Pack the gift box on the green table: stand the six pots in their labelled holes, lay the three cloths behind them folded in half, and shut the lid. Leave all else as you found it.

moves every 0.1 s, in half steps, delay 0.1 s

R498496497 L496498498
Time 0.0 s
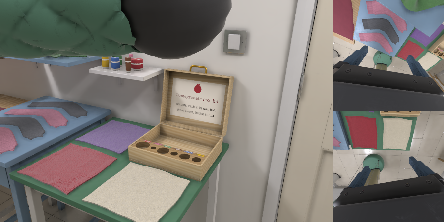C522 R458526432500600500598500478110e500499317 L341521538500600500598500478110e224484493

B501498499
B504493496
R499498498 L500496497 B508486492
B512478488
B516471485
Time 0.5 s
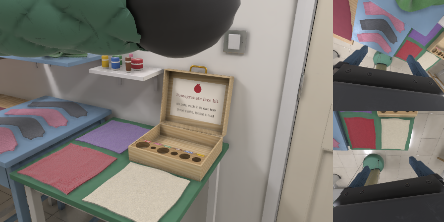C522 R463525431500600500597500476110e504499315 L348520538500600500597500477110e230484495

R504500499 B519465481
B522461478
B524457476
B525453474
B526451473
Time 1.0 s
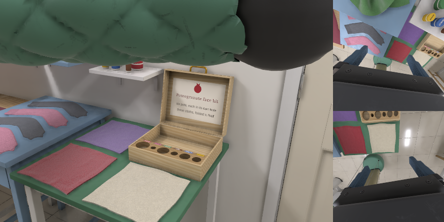C522 R494526424499600499595500469110e523499306 L389521540500600500595500469110e263484505

B527450473
B527450472
B526453474
B525455475
B522459477
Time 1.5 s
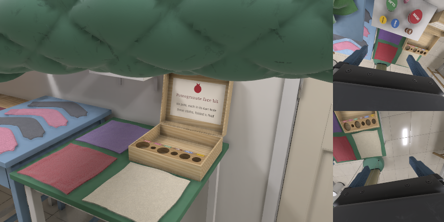C522 R529526413499600500592501460110e548499292 L433521538499600500592501461110e309484516

B519464480
B516471484
B513477487
B509484491
B505491495
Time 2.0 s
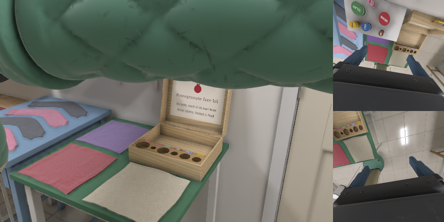C522 R554526402499600500589500454110e565499280 L468521534500600500589500454110e340484520

hold
hold
hold
hold
hold
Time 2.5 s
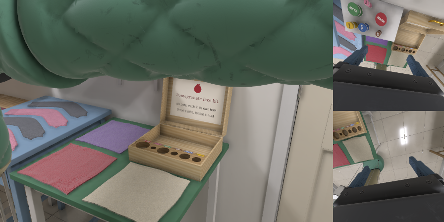C522 R555525401500600500588500453110e567499279 L470520534500600500589500453110e345484521

hold
hold
hold
hold
R484500512500504500500 L480502488
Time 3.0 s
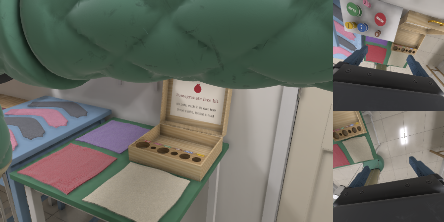C522 R556526401499600500588500453110e567499279 L471521534500600500589500453110e345484521

R475504527500508500496 L466510473
R460508544500512500500 L448516459
R449510555500516500493 L434520450
R445512560502518499500 L426522444
R445512560502518499497e513438576 L426522444
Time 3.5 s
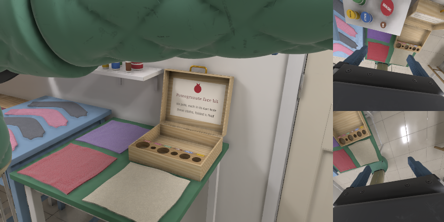C522 R547529412499600499583500444103e569491287 L459525524500600501589500453110e335487522

R445512560500516500500e511434583 L427522442
R447510559500516500497 L427522442
R447512559501518502500e510462588 L427524442e442516494
R447512559503518500500e509472589 L429524444e444514493
R445512560502516499500e505466595 L427522442e444516493
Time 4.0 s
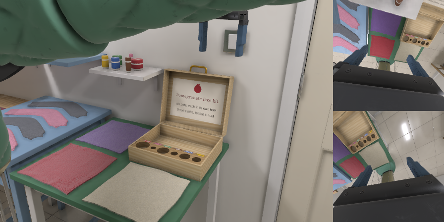C522 R534533429500600499573500431097e572477307 L440532509500600501589500454110e316490521

R444510561502516499495e501460598 L427522442e444518490
R445510560500518500500e497462596 L426522444e446518489
R447512562501518502497e492464597 L426524444e445518487
R448512561503516500500 L429522444e445520487
R449512555502516499500 L433520446500498500500e446518486
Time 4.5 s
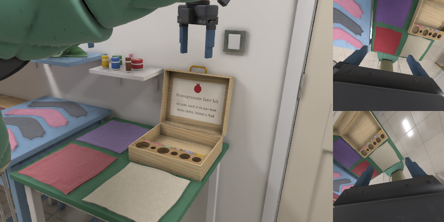C522 R520537446500600500560500420089e572467330 L421539495500600501589500454110e298494517

R461508541500512500500 L448516459e459516489
R477502523500506500500 L469510476e478512494
R490498510 L487502487e494508499
R497498500501502502500 Le504506502
hold
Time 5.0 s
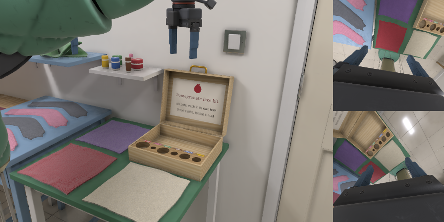C522 R512539454501600499554499416089e570462344 L411543487500600501589500454110e289496515

hold
hold
hold
R496496498
R496494498 L496496498
R498494497
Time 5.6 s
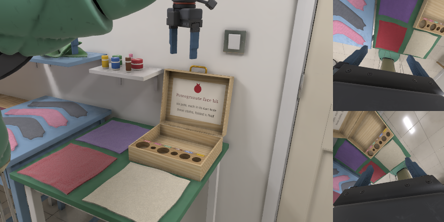C522 R513539454500600500554500416089e570462343 L411543487500600501589500454110e289496514

hold
L499496498
hold
R492498503500502500497
R481498518500506500500
R465496537502510499500
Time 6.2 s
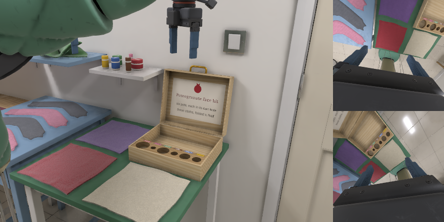C522 R512538454500600500553500415089e570462344 L411542487500600501589500454110e289496514

R450496556502516499500
R440498569500522500495e468472606
R435498573500524500500e462472611
R437498572500522500500e461480606
R437498572500522500500e458484606
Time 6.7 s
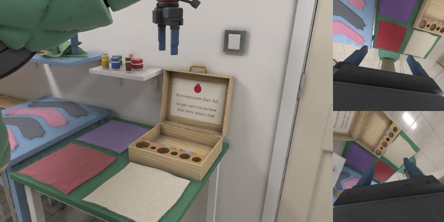C522 R500538470500600499539499408081e563455364 L411542487500600500589500454110e289496515

R439496568502522499495e456488600
R439496568503522500500e454494597
R440498569501522502497e450496595
R440498572501522502500e447498595
R441498571502522499500e446500590
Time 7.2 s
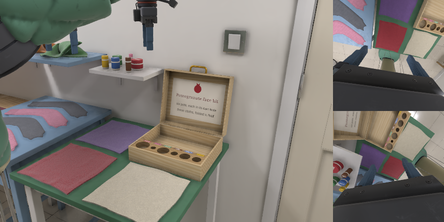C522 R483539490500600499518499402073e551450389 L411542487500600501589500454110e289496514

R440498569502522499500e443504590
R440498569501522502495e441506587
R440498569501522502500e438508584
R440498569503522500497e435512583
R442496568503522500500e435514579
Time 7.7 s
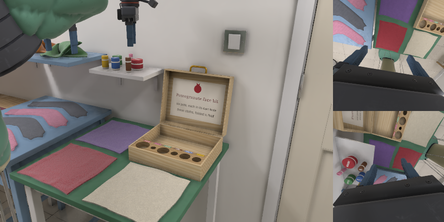C522 R468539509500600499500499400068e536448410 L411542487500600500589500454110e289496514

R444496569502522499500e431516577
R443498570500522500500e428522577
R440500569501522502495e427526575
R440502569503522500500e426526571
R440504569503522500500
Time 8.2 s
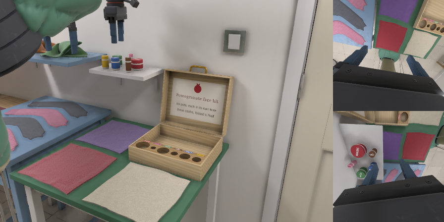C522 R452539528500600499479499402060e518450428 L411542487500600500589500454110e289496515

R442512568502520499500
R443520567502518499496
R443522567502518499500
R450518556501516502500e420548560
R464512538501510502500
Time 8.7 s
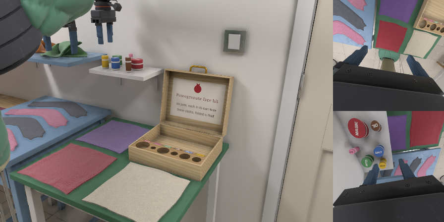C522 R434544550500600499459499409056e498457444 L411542487500600500589500454110e289496515

R484504518503506500500
R495500504
hold
hold
hold
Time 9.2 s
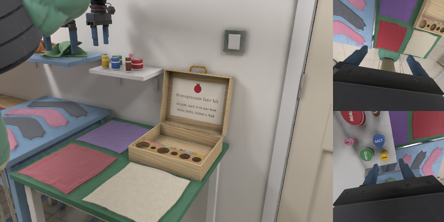C522 R429546556500600500454499411056e491459448 L411542487500600501589500454110e290495515

hold
hold
R503496498
R505496496
hold
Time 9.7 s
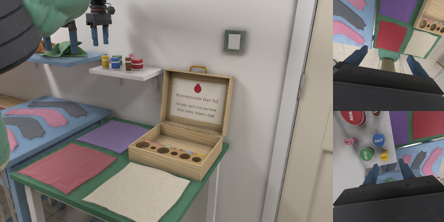C522 R429546557500600500454500411056e491459449 L410542487500600500589500454110e289496515

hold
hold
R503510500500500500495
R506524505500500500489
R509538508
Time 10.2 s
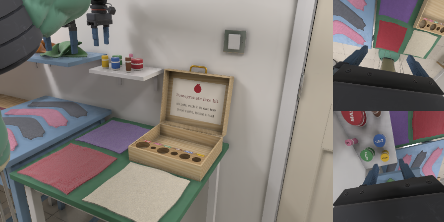C522 R429547557500600500454500411055e491460449 L411542487500600501589500454110e289496515

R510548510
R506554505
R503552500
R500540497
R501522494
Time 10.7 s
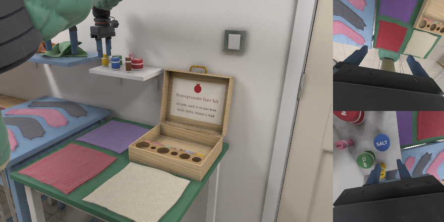C522 R431561559500600499454499411045e491469452 L411542487500600500589500454110e289496515

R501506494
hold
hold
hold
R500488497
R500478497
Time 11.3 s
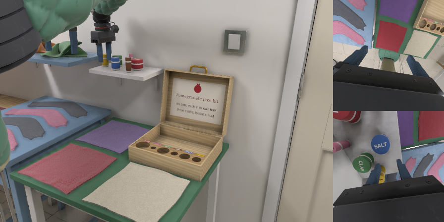C522 R431564559500600500454500411045e491470452 L411542487500600500589500454110e289496515

R500468497
R502460496e482498506
R500456497
R498460501502500499503
R497476515
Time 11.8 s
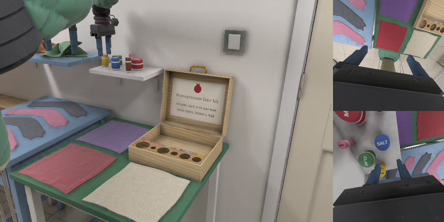C522 R431557559500600500454500411045e490466451 L411542487500600500589500454110e289496515

R495490529500500500504
R493498536
R493498536
R493498523
R497494510
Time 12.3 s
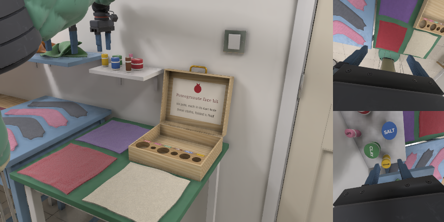C522 R429554567500600499454499411049e483469455 L411542488500600500589500454110e289496515

R501494502
hold
R500496497
hold
R500498497 L500498497
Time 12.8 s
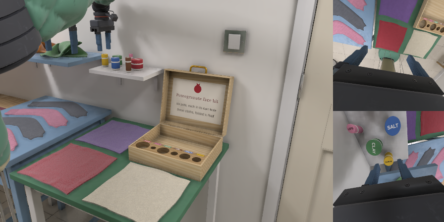C522 R429553569500600500454500411049e482470456 L411542487500600501589500454110e290496515

R502504496
R502512496
R502522496
R502528496
R502530496
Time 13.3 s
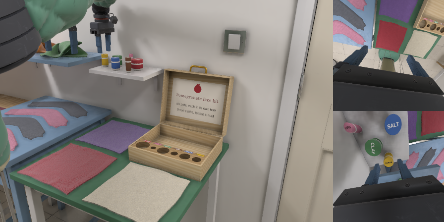C522 R429557570500600500454500411049e482472456 L411542487500600500589500454110e289496515

R500530497
R500520497
R501512494
hold
R502498496
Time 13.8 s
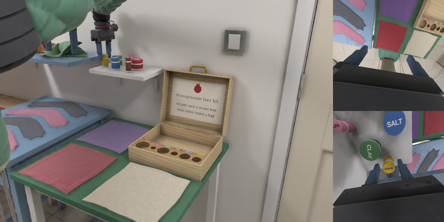C522 R429564570500600500454500411049e482476457 L411542487500600500589500454110e289496515

hold
hold
R500498497500500500493
hold
hold
hold
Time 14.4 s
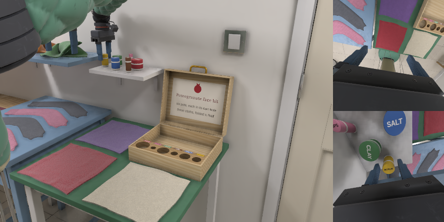C522 R429564570500600500454500411049e482476457 L411542487500600500589500454110e289496515

R502494496500500500493
hold
R502496496500500500493
hold
R502498496500500500493
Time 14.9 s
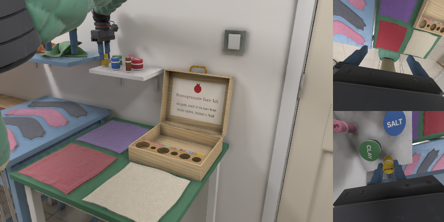C522 R429564570500600499454500411029e482476457 L411542487500600500589500454110e289496515

hold
R500498497502500499493
hold
hold
R501478494
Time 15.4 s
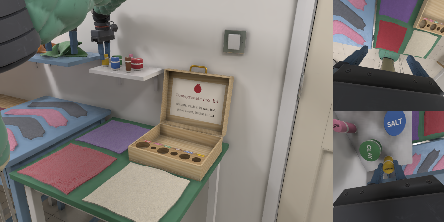C522 R429564570501600500454500411029e481476457 L411542487500600500589500454110e289496515

R502458493
R510438477e504480495
R514434456e521466484
R522434437e538458473
R529448427e548468470
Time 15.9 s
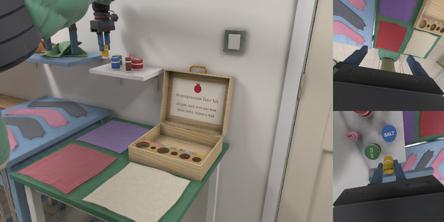C522 R431552564501600500454501411029e486467453 L411542487500600500589500454110e290495515

R541468425498500501500e555476467
R552488424e561484465
R555500424e563492464
R559500423498500501500e563494461
R559500423e561496461
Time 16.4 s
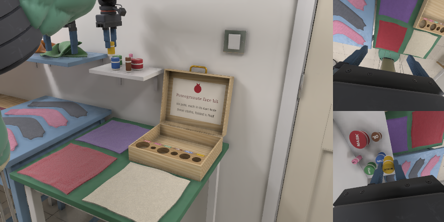C522 R443547544500600500454501411029e504455440 L411542487500600500589500454110e289496515

R559500423e561498458
R558504425e556500459
R560512428
R561520435
R562528436
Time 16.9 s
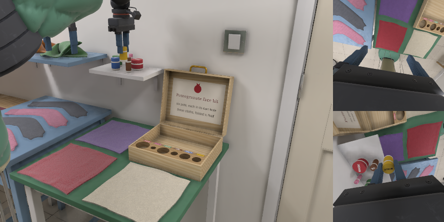C522 R459549525500600500454500411029e522450425 L411542487500600501589500454110e289496515

R563532438e550518463
R565532437e547518463
R562530436e548520460
R564532435e548522458
R563530438e545524460
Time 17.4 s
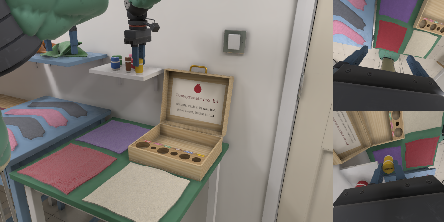C522 R476559508500600500454500411029e537452411 L411542487500600500589500454110e289496515

R565532437e545526457
R563532438e547532456
R563532438e559558449
R565532437e558562445
R562534439e548550448
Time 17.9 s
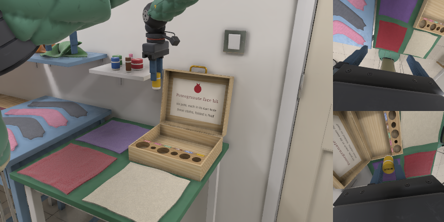C522 R493568492500600500454500411029e552458395 L411542487500600500589500454110e289496514

R557540443e549568449
R552550447e542570457
R550558451
R547560453e532564463
R546562454e532576460
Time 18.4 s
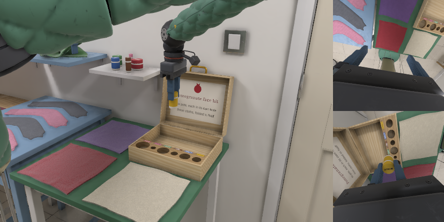C522 R508582478500600500454500411029e564472379 L411542487500600501589500454110e288496514

R548562455
R547562453
R544562453e521556461
R544564453e521570456
R545564457
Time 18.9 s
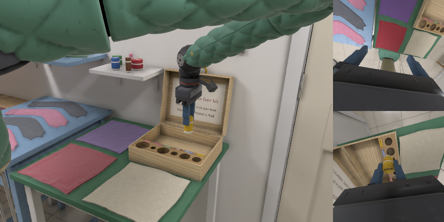C522 R520598467500600500454500411029e572488365 L411542487500600501589500454110e288496514

R534574469
R518576484
R508562491
R502536496
R499512496
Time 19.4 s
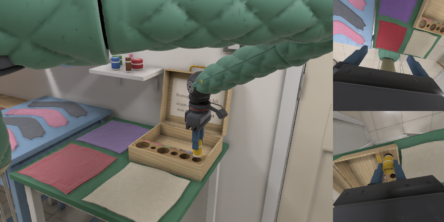C522 R528618460500600500454500411029e574500360 L411542487500600501589500454110e289496514

hold
R499494498
hold
hold
hold
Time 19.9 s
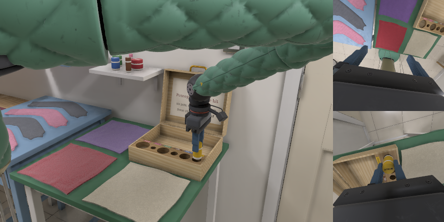C522 R528619459500600500454500411029e574501360 L411542487500600501589500454110e289496514

R497498500
R496496501
hold
hold
hold
R499502498e496498518
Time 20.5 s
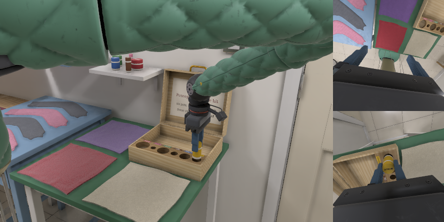C522 R527619460500600500454500411029e574501360 L411542487500600501589500454110e289496514

R499506498e496502518
R499510498
R497514500
R497514500
R498516497
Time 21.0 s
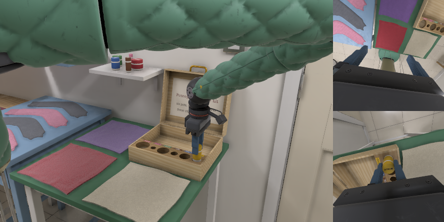C522 R528623460500600500454500411029e574502362 L411542487500600501589500454110e288496514

R498516497
R497512500
R497508500
R499504498
hold
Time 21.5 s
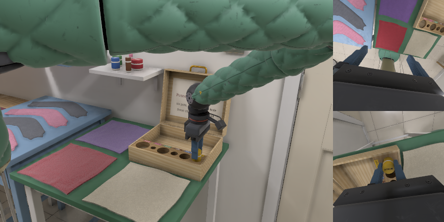C522 R528627460500600500454500411029e573504363 L411542487500600501589500454110e288496514

R499498498
hold
hold
R499498498500500500520
hold
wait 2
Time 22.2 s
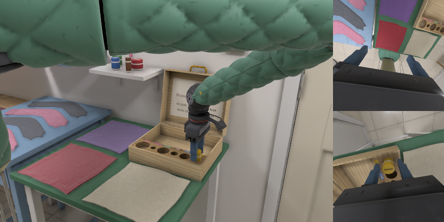C522 R528627460500600500454500411049e573504363 L411542487500600501589500454110e288496514

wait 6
R499476498
R497454500
R488432504e498474504
R474422512e495464516
R461422525
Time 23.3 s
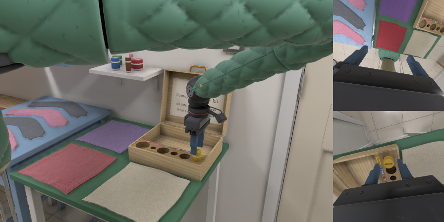C522 R527621460500600500454500411049e574500361 L411542487500600501589500454110e288496514

R447426536
R441432541
R442432540e482474555
R441432538e479470557
R441432538e477472558
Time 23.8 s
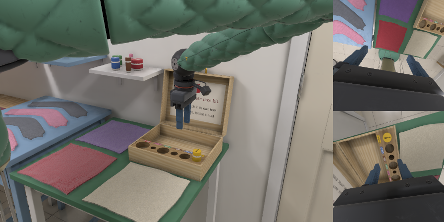C522 R514600470500600500454500411049e571492370 L411542487500600500589500454110e289496514

R441430538e474470561
R441430538
R441432538
R443434537
R443434537
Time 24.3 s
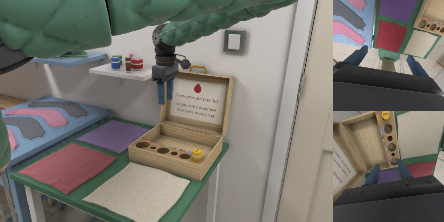C522 R498582481500600500454500411049e565482383 L411542487500600501589500454110e289496514

R442434540e466470557
R441446548
R439458555500500500503
R437462562
R437464562e449490575
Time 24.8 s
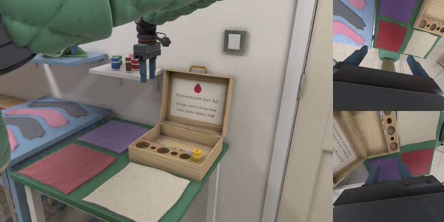C522 R482567494500600499454500411049e556475398 L411542487500600501589500454110e288496514

R435464560
R439462558
R439462558
R439462558
R437464559503500500503e436496568
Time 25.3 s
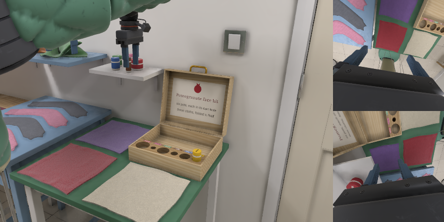C522 R465557511500600499454499411052e542471416 L411542487500600500589500454110e289496514

R437462562e432494566
R441466564
R449476565500500500500
R462492575
R477510581
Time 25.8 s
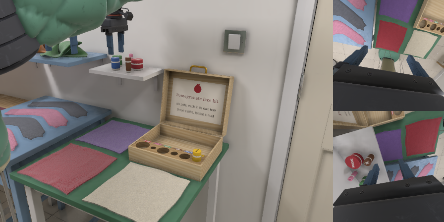C522 R449549529500600499454500411055e525468431 L410542487500600500589500454110e289496515

R485522588
R487522584
R489516561
R495508532
R499500511
